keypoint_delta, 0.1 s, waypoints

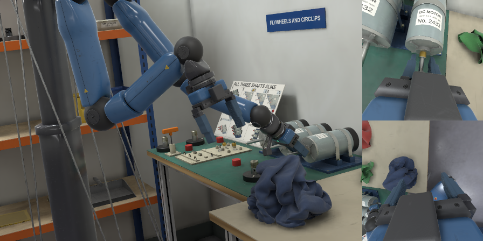R 84 268 1253, 32 94 -13, -78 19 -59, 94. L 379 481 1749, 64 70 31, 43 0 -90, 34. Camera 562, -2 18 98, 99 11 0

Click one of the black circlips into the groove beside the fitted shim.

R501500500498501500498499500 L480469491500502498500502498
